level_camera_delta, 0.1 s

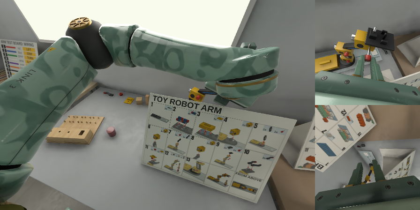R 502 267 96, -21 72 66, -42 54 -72, 27. L 229 216 289, 43 66 61, 74 12 -66, 17. Base. Head 18 42. Camera 485, 0 67 74, 100 0 0

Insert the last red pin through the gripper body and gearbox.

L501500501500500500498 E501500
